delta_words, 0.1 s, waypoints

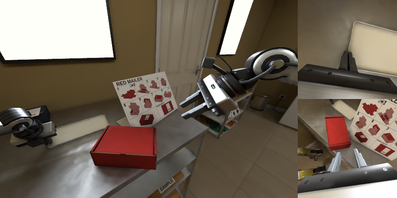R 122 175 284, -62 73 30, 11 -29 95, 40. L -470 380 333, -25 89 38, 84 0 54, 2. Base. Camera 1259, 0 43 90, 100 0 0

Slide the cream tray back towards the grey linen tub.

R right 0 tipaway 0 L left 7 away 15 tipaway 0 open 1 B500500500
